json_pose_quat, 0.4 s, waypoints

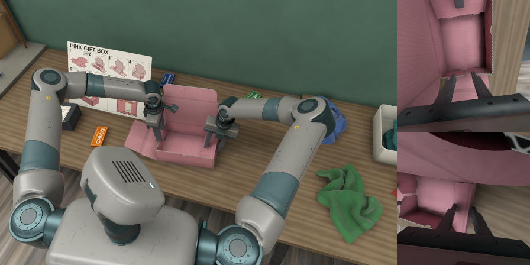R 627 -111 830, 1 25 -97, -3 -97 -25, 46. L 644 115 861, 6 0 -100, -100 0 -6, 48. Base. Camera -183 -219 1972, 60 12 -79, 16 -99 -3
{"right": {"position": [0.627, -0.111, 0.830], "rotation": [0.126, -0.992, 0.017, -0.001], "gripper": 0.046}, "left": {"position": [0.644, 0.115, 0.861], "rotation": [0.020, -0.708, 0.706, -0.021], "gripper": 0.048}, "base": [0.000, 0.000, 0.000]}

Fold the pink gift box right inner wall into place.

{"right": {"position": [0.628, -0.120, 0.809], "rotation": [0.000, -1.000, 0.018, 0.001], "gripper": 0.031}, "left": {"position": [0.643, 0.117, 0.851], "rotation": [0.019, -0.708, 0.706, -0.018], "gripper": 0.049}}
